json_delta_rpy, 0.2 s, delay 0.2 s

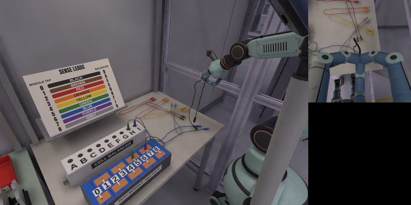R 342 -80 379, 61 -17 -77, -47 -86 -18, 0, tips 0 -7 134, 6 4 135, -6 5 134. Base. Camera -48 664 742, 60 -59 -54, -68 -73 3

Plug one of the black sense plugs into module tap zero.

{"arm": {"position": {"x": -1.8, "y": 10.3, "z": -35.5}, "rotation": {"roll": 0.3, "pitch": 4.6, "yaw": 2.1}}}
